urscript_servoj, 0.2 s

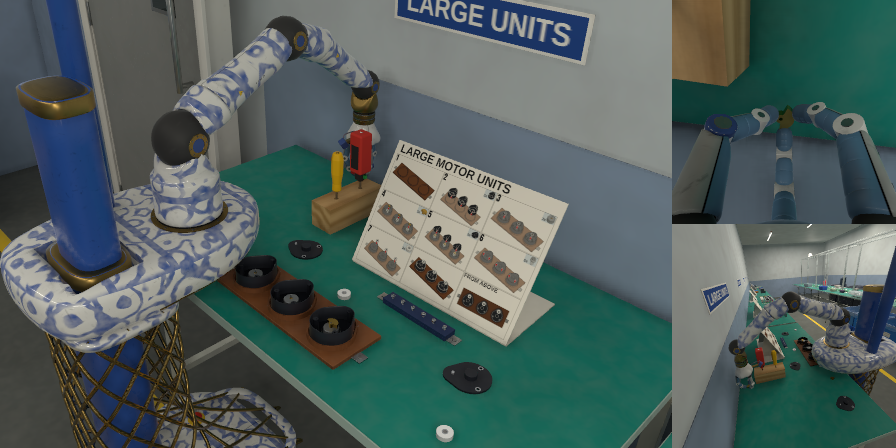R joints -8 61 -4 67 5 52 -65, 644 60 58, -1 0 -100, 37 93 0, 18, tips 0 -15 147, 16 9 146, -15 9 146. Torso joints 588. Base. Camera -548 -1073 871, 60 62 -51, 72 -69 1
servoj([-0.1415, 1.0617, -0.0746, 1.1779, 0.0867, 0.9094, -1.1380])
rq_move(223)
set_thumb([0.000, -0.015, 0.147])
set_index([0.016, 0.009, 0.146])
set_middle([-0.015, 0.009, 0.146])
set_torso([0.588])
set_base([0.000, 0.000, 0.0000])

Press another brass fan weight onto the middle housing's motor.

servoj([-0.1550, 0.9580, -0.1010, 1.1977, 0.1028, 0.9960, -1.0303])
rq_move(250)
set_thumb([0.000, -0.012, 0.145])
set_index([0.012, 0.007, 0.144])
set_middle([-0.010, 0.006, 0.144])
